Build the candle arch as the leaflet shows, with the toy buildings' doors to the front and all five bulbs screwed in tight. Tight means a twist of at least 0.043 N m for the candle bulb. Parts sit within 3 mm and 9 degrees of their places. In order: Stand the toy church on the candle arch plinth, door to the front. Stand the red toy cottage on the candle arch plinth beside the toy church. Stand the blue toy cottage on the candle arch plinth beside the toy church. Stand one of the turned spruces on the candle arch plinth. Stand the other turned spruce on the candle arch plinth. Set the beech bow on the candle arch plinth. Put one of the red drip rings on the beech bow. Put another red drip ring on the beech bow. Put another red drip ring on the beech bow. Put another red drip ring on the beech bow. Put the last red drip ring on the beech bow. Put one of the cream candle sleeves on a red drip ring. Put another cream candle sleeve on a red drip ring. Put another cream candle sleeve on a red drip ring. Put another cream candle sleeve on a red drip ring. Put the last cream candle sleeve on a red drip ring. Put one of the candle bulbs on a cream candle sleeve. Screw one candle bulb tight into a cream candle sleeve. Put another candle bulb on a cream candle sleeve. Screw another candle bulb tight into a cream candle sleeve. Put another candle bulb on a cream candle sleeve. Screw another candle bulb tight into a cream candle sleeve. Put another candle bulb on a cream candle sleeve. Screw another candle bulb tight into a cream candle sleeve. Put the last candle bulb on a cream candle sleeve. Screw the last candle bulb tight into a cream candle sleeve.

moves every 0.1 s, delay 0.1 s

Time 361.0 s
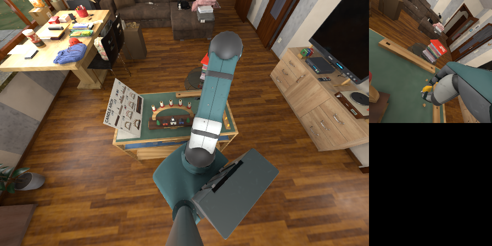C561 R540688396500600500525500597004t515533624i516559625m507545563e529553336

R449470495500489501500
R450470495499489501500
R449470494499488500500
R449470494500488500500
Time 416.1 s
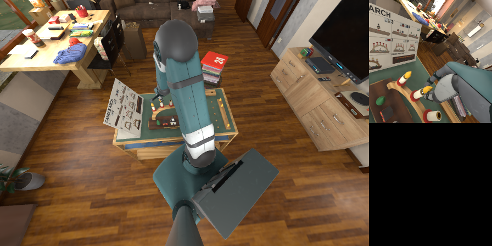C561 R459668386500600500457500590003t510534625i521558626m506545570e495541318

Rt508515494
Ri500486495
Rt502500499i498502500
Rt502497499i498505500
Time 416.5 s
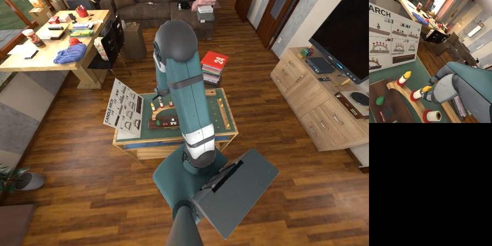C561 R459668385500600500457500590005t515532625i517559625m506545570e495541318

Rt500497500i498505500
R500500500t496498500i502503500
Rt491500500i508500500
Rt487504500i511496500
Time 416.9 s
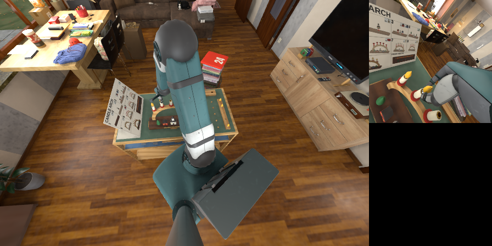C561 R459668386500600500457500590010t515529624i516564626m506545570e495541318

Rt489506500i510494500
Rt496508500i504493499
Rt505511499i498490498
Rt511514498i494487496
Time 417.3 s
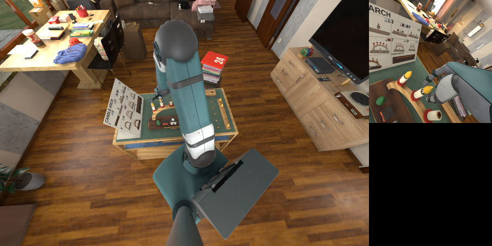C561 R459668386500600500457500590002t502534624i528558625m506545570e495541318

Rt512509499i494490497
hold
Rt511508498
Rt510510497
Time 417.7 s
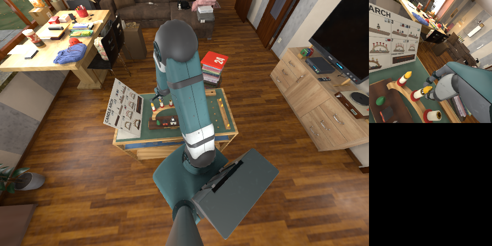C561 R459668386500600501457500590000t507537625i524557626m506545570e495541318

Rt511511496i496489495
Rt510512495i495488494
Rt510514495
Rt509515495i498487495
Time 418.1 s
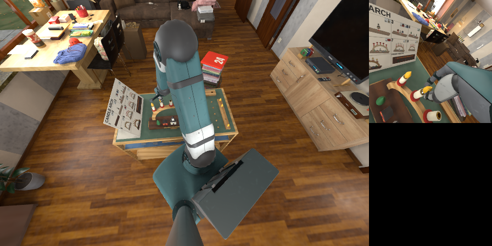C561 R459668386500600500457500590003t511534625i520559626m506545570e495541318

hold
Rt502501499i498501500
Rt501498499i499503500
Rt501496499i499505500
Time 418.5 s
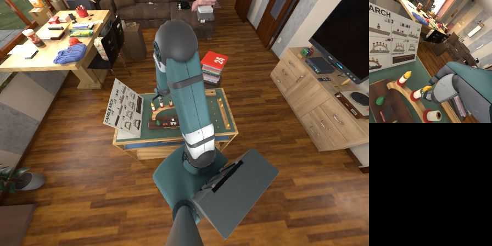C561 R459668385500600500457500590005t516533625i516560626m506545570e495541318

Rt499497500i501503500
Rt493499500i506501500
Rt488503500i510497500
Rt487506500i511495500
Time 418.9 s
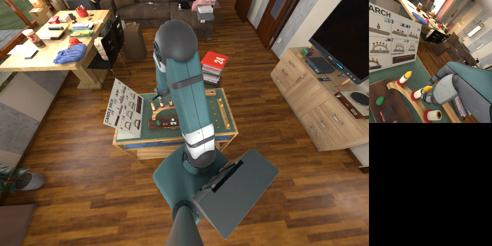C561 R459668386500600500457500590011t514529624i518564626m506545570e495541318

Rt493507500i507494500
Rt501509499i500491498
Rt509513498i495487496
Rt511513497i494486495
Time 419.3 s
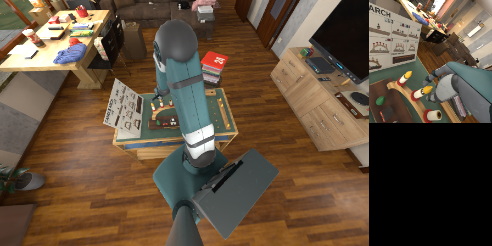C561 R459668386500600500457500590000t503537624i528557625m506545570e495541318

Rt511508499i495491497
hold
R500501500t511508498i495490496
Rt511510496i495489495
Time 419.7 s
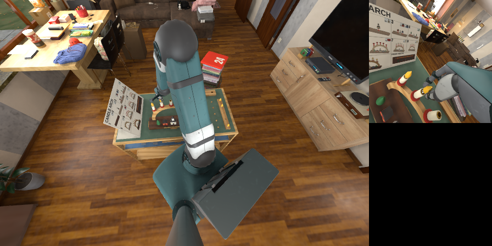C561 R459668386500600501457500590000t506537625i525556626m506545570e495541318

Rt511511496i495489495
Rt511513495i496488495
Ri497487495
Rt509515495
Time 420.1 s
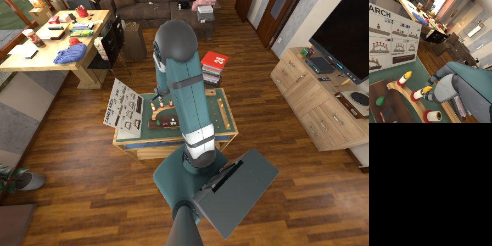C561 R459668386500600501457500590003t511534625i519559626m506545570e495541318

hold
Rt501499499i499502500
Rt499496499i499505500
Ri499505500
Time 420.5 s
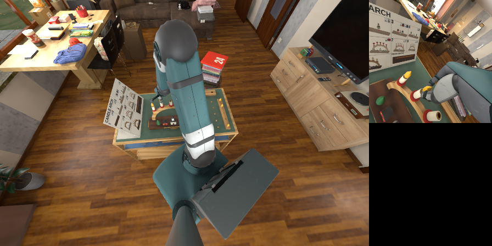C561 R459668386500600500457500590005t517532625i516560626m506545570e495541318

Rt495498500i504503500
Rt490501500i509500500
Rt487505500i512496500
Rt490507500i509494500
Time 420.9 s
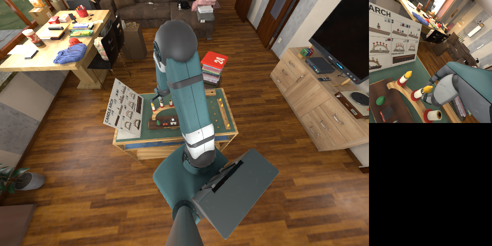C561 R459668386500600500457500590010t512529624i520564626m506545570e495541318

Rt497509500i502492499
Rt506512499i496489497
Rt511513498i494486496
Rt512508499i495490497
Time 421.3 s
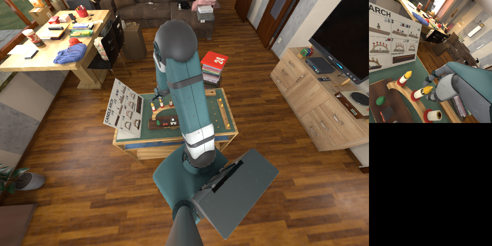C561 R459668386500600500457500590000t504538624i526556625m506545570e495541318

hold
Rt512508498i496490496
Rt511510496i496490495
Rt511512496i496489495
